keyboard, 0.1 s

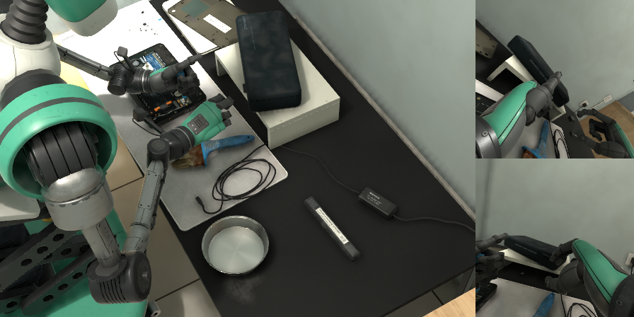R -125 1266 1111, 27 67 69, 73 -61 30, 32, tips 15 23 125, 24 70 125, 6 70 125, -10 40 66, -21 39 59. L -174 1281 1196, 69 -4 -72, -72 2 -69, 0, tips 67 -94 80, 23 -42 60, 5 -41 60, -12 -35 47, -29 -43 56. Camera 1412, -5 79 61, 100 6 0

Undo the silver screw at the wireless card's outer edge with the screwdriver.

R> x1 L> a4 s3 e4
